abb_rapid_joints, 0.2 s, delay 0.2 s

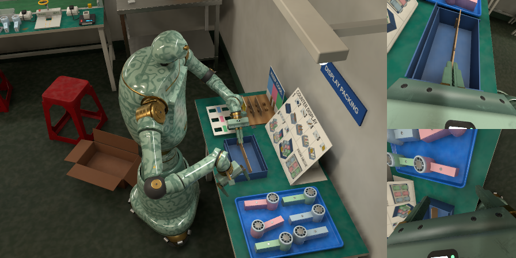R joints 38 67 -43 123 77 -86 -56, 459 -315 123, 42 7 -91, -69 -63 -37, 110. L joints 32 33 -52 108 -140 57 -35, 441 22 56, 28 -71 -64, -93 -37 1, 2. Torso joints 331. Base. Camera 497 -1319 1489, -16 69 -71, 98 20 -2
T_ROB_R: MoveAbsJ [37.8,67.1,-43.5,123.0,77.4,-85.6,-56.4], vmax, fine, tool0;
T_ROB_R: g_MoveTo 110.0;
T_ROB_L: MoveAbsJ [31.5,32.7,-51.7,108.0,-140.0,56.5,-35.2], vmax, fine, tool0;
T_ROB_L: g_MoveTo 2.0;
Set_torso [330.9];
Set_base [0.0,0.0,0.0];

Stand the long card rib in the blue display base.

T_ROB_L: MoveAbsJ [30.4,31.8,-52.4,105.1,-139.6,54.0,-36.9], vmax, fine, tool0;
T_ROB_L: g_MoveTo 0.2;
